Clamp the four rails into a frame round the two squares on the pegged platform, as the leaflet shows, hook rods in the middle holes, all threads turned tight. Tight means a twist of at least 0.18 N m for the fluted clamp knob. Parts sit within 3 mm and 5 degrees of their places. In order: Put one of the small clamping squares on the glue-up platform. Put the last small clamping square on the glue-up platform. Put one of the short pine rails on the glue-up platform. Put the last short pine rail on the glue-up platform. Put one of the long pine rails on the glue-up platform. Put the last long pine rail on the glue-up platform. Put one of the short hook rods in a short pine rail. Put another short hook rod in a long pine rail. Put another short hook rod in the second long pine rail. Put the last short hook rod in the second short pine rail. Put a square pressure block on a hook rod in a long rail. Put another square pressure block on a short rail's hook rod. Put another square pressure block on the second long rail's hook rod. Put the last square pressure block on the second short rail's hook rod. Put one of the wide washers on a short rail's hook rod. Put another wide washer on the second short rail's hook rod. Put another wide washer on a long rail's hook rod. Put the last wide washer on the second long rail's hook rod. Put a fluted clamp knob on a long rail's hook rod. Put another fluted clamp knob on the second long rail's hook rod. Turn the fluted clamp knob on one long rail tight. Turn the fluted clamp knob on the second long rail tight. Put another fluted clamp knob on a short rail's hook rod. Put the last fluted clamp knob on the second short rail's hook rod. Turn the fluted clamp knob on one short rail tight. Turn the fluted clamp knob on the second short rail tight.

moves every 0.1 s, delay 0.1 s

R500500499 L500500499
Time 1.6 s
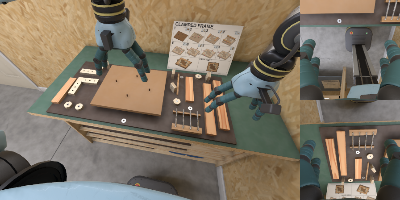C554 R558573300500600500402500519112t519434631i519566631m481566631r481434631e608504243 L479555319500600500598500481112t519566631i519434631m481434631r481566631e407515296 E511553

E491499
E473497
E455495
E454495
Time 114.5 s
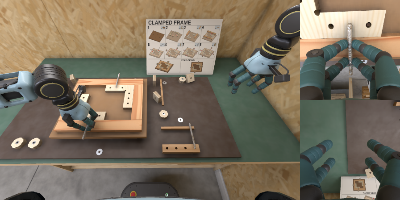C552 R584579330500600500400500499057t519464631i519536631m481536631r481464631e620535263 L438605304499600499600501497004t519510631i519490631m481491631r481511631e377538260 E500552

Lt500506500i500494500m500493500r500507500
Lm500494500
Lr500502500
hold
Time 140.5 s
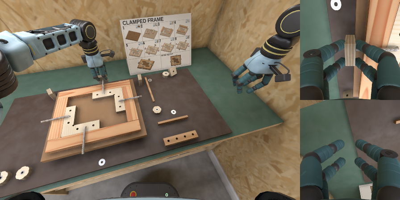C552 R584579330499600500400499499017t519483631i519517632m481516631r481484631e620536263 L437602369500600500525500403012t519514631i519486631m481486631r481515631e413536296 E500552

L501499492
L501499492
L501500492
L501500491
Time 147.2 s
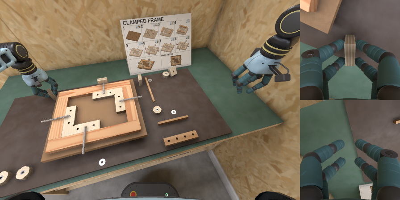C552 R584579330500600500400500499017t519483631i519517632m481516631r481484631e620536263 L370615354500600500426500433016t519516631i519483631m481484631r481516631e389546280 E500552

Lt500494497i500511495m500512494r500488495
Lt500489495i500518492m500519491r500482492
Li500518492m500519491r500481491
L500498499
L500496499
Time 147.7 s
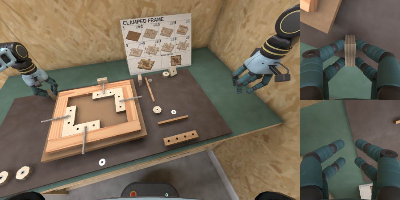C552 R584579330500600500400500499017t519483631i519517632m481516631r481484631e620536263 L370615354500600500426500433013t519514630i519486630m481486631r481515631e389546280 E500552

L501489499500501500500
L503480498
L508471499500503500500e500484497
L517462499500507500500
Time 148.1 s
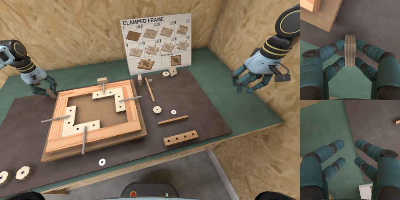C552 R584579330500600500400500499017t519483631i519517632m481516631r481484631e620536263 L370612354500600500425500434013t519514630i519486630m481486631r481515631e389545280 E500552

L530458499500513500500
L544459500500518500500
L556462501500523500500
L564467501500527500500
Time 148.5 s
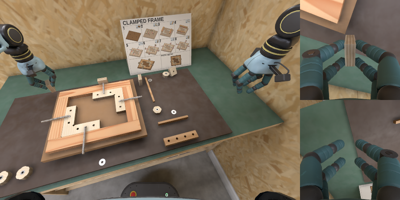C552 R584579330500600500400500499017t519483631i519517632m481516631r481484631e620536263 L379598354500600500417500444013t519514630i519486630m481486631r481515631e388538278 E500552

L569471501500529500500e511485509
L571476501499530500500e516486513
L572482501499530500500e519488515
L574488501499531499500e523490519
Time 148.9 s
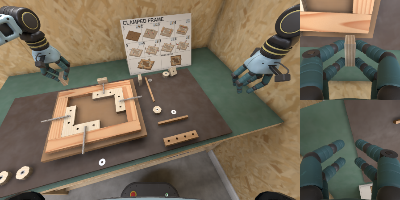C552 R584579330500600500400500499017t519483631i519517632m481516631r481484631e620536263 L402588355499600500403499475013t519514630i519486630m481486631r481515631e390532279 E500552

L570494501500530499500
L564498501500527499500
L552501500500522499500
L536502500500516499500
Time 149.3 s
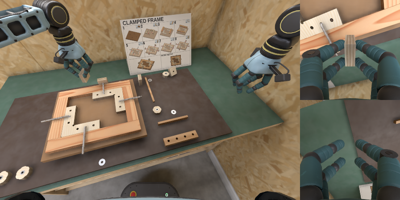C552 R584579330500600500400500499017t519483631i519517632m481516631r481484631e620536263 L427585356499600500401499511013t519514630i519486630m481486631r481515631e398529285 E500552

L521502499500509499500
L509501499500504499500
hold
hold
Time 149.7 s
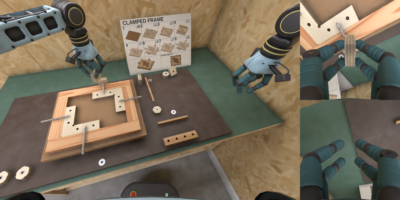C552 R584579330499600500400499499017t519483631i519517632m481516631r481484631e619536263 L437585356500600500403500525013t519514630i519486630m481486631r481515631e402530288 E500552

hold
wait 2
L498500499
hold
hold
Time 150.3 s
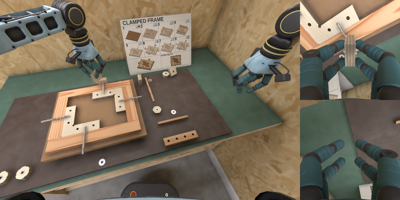C552 R584579330499600500400499499017t519483631i519517632m481516631r481484631e620536263 L437586357500600500403500526013t519514630i519486630m481486631r481515631e402530288 E500552

hold
hold
B500499504
B500498514
B500496529
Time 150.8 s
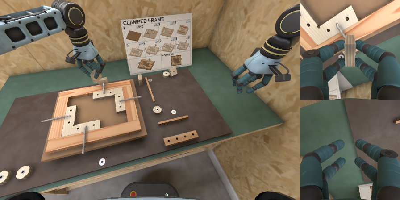C552 R584579330499600500400499499017t519483631i519517632m481516631r481483631e620536262 L437586357500600500403500526013t519514630i519486630m481486631r481515631e402530289 E500552

B501494543
B501492555
B501491564
B501491570
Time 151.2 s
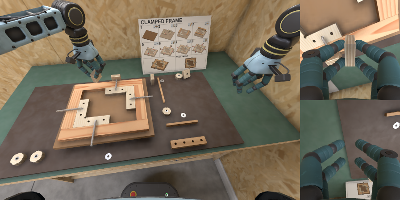C552 R584579330499600500400499499017t519483631i519517632m481516631r481484631e620536260 L437586357500600500403500526013t519514630i519486630m481486631r481515631e403530291 E500552

B501490573
L499499498 B501490571
B501491566
B501493558
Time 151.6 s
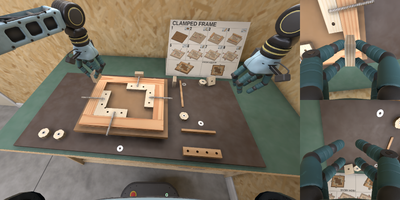C552 R584579330500600500400500499017t519483631i519517632m481516631r481484631e620536260 L437586357500600500403500526013t519514630i519486630m481486631r481515631e403530291 E500552

B500494548
B500495534
B500497519
hold
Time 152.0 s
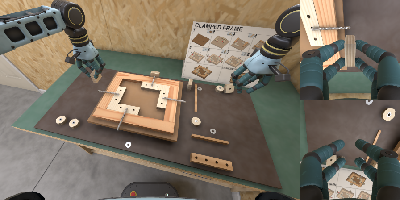C552 R584579330500600500400500499017t519483631i519517632m481516631r481484631e620536262 L437586356500600500403500526013t519514630i519486630m481486631r481515631e402530289 E500552

hold
hold
hold
L498506498
L496515497500499500500
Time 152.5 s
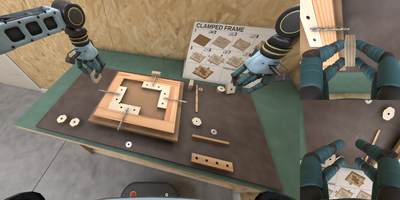C552 R584579330499600500400499499017t519483631i519517632m481516631r481484631e620536263 L437586357500600500403500526013t519514630i519486630m481486631r481515631e401530288 E500552

L492527496
L490534495500498500500
L490533495
L493525496501498500500
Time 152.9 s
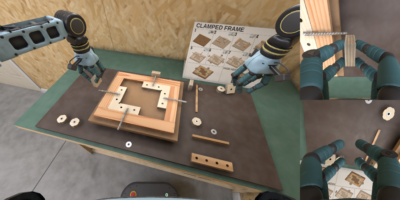C552 R584579330499600500400499499017t519483631i519517632m481516631r481484631e619536263 L435594356500600500403500524013t519514630i519486630m481486631r481515631e399533288 E500552

L496515497
hold
hold
hold
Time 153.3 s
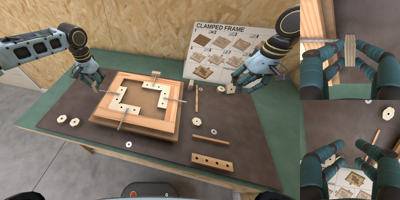C552 R584579330499600500400499499017t519483631i519517632m481516631r481484631e620536263 L433601355500600500403500523013t519514630i519486630m481486631r481515631e398536287 E500552

hold
L499500498
L499500496
L499501495
L499502494
L499503493499499500500
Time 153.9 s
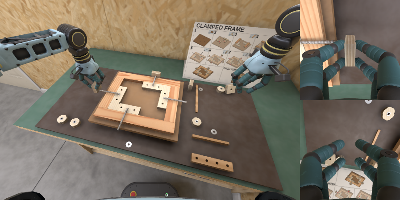C552 R584579330499600500400499499017t519483631i519517632m481516631r481484631e620536263 L433601354500600500403500523013t519514630i519486630m481486631r481515631e397536287 E500552

L499503493
L499503493e499499499
L499503494500499500500e498497497
L500502494
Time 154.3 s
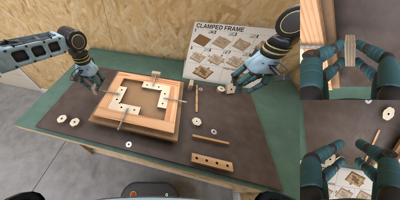C552 R584579330499600500400499499017t519483631i519517632m481516631r481484631e620536263 L433602352500600499402500522013t519514630i519486630m481486631r481515631e396536286 E500552

L502501495
L504500496
L505500497
L506499497
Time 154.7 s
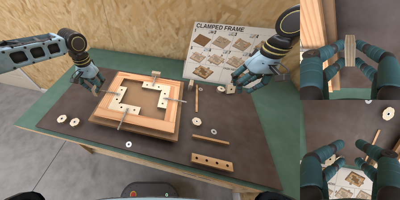C552 R584579330500600500400500499017t519483631i519517632m481516631r481484631e620536263 L433603351500600500402500521013t519514630i519486630m481486631r481515631e395536285 E500552

L506499498
L506499498
L506499498
L507498498500501500500
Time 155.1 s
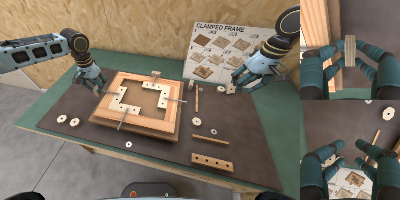C552 R584579330500600500400500499017t519483631i519517632m481516631r481484631e620536263 L436603350500600500402500521013t519514630i519486630m481486631r481515631e396536286 E500552

L507498498
L506499498
L506499498
L506500498500501499500
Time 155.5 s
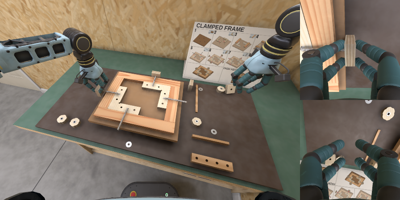C552 R584579330500600500400500499017t519483631i519517632m481516631r481484631e620536263 L438603350500600499402500522013t519514630i519486630m481486631r481515631e397535286 E500552

L506500498
L506500498500501500500
L506500498
L506500497
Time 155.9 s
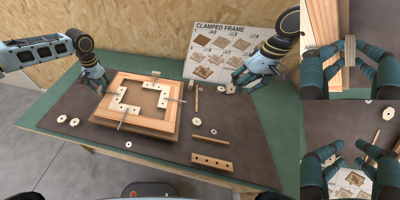C552 R584579330500600500400500499017t519483631i519517632m481516631r481484631e620536263 L440603350500600499403500523013t519514630i519486630m481486631r481515631e398535287 E500552

L506500497
L505500497
L504500498
hold
